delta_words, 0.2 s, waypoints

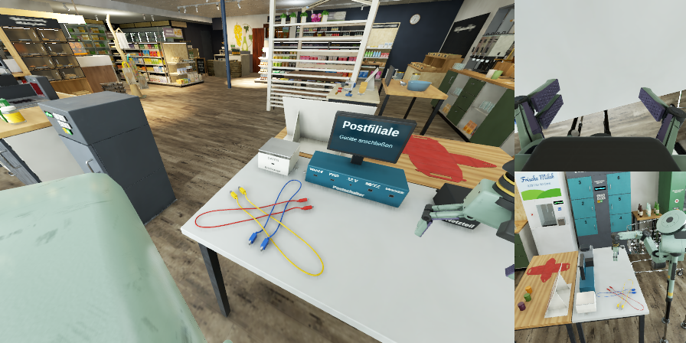R 408 336 200, 0 100 0, 69 0 -72, 120. Base. Camera 476, 0 58 82, 100 0 0

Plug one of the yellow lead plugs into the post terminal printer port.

R right 0 open 1 B526471531
